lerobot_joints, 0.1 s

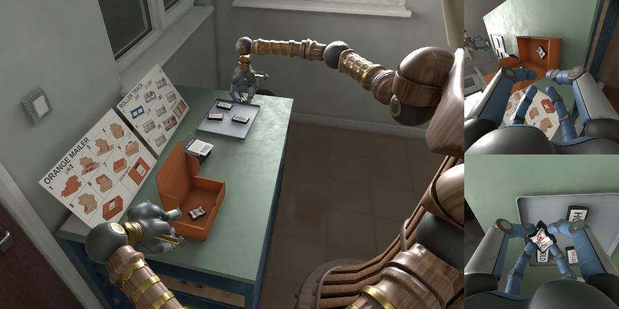R joints 65 86 -92 61 87 -86 -43, 716 -702 898, 0 0 -100, 78 62 0, 46, tips 0 -31 179, 30 0 178, 1 35 179, -30 0 178. L joints 53 76 -76 85 115 -81 -17, 748 204 1024, -3 -70 -71, -68 53 -50, 34, tips 0 27 178, 26 0 178, 0 -27 179, -27 0 179. Torso joints 264. Base. Camera 410 681 1783, 20 -72 -67, -97 -25 -2
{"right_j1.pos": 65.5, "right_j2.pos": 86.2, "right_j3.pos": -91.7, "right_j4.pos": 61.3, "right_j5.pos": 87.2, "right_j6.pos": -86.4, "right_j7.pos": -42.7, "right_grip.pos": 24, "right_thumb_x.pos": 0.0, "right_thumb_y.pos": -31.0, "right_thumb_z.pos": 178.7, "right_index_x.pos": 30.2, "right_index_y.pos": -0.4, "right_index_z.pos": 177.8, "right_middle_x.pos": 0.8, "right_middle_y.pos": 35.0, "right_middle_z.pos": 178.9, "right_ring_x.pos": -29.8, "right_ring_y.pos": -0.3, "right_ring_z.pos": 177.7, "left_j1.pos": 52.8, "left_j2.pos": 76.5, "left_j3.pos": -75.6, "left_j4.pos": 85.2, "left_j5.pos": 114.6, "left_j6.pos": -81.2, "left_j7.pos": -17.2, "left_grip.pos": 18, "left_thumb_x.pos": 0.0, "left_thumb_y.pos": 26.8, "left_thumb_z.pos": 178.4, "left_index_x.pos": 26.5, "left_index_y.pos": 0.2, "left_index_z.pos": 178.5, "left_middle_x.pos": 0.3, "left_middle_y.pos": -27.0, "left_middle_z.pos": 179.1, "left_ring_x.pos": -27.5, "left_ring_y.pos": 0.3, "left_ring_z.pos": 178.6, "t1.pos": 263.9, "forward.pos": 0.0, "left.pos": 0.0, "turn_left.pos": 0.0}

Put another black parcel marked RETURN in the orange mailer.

{"right_j1.pos": 66.7, "right_j2.pos": 87.0, "right_j3.pos": -92.8, "right_j4.pos": 68.1, "right_j5.pos": 88.0, "right_j6.pos": -86.0, "right_j7.pos": -37.1, "right_grip.pos": 16, "right_thumb_x.pos": 0.0, "right_thumb_y.pos": -27.3, "right_thumb_z.pos": 177.2, "right_index_x.pos": 28.1, "right_index_y.pos": 0.0, "right_index_z.pos": 177.0, "right_middle_x.pos": 0.4, "right_middle_y.pos": 30.0, "right_middle_z.pos": 176.8, "right_ring_x.pos": -28.0, "right_ring_y.pos": -0.3, "right_ring_z.pos": 176.9, "left_j1.pos": 52.9, "left_j2.pos": 76.5, "left_j3.pos": -75.6, "left_j4.pos": 85.2, "left_j5.pos": 114.6, "left_j6.pos": -81.2, "left_j7.pos": -17.2, "left_grip.pos": 18, "left_thumb_x.pos": 0.0, "left_thumb_y.pos": 27.0, "left_thumb_z.pos": 178.5, "left_index_x.pos": 26.8, "left_index_y.pos": 0.2, "left_index_z.pos": 178.7, "left_middle_x.pos": 0.3, "left_middle_y.pos": -26.7, "left_middle_z.pos": 178.7, "left_ring_x.pos": -27.6, "left_ring_y.pos": 0.3, "left_ring_z.pos": 178.6, "t1.pos": 264.1, "forward.pos": 0.2, "left.pos": 0.0, "turn_left.pos": 0.0}
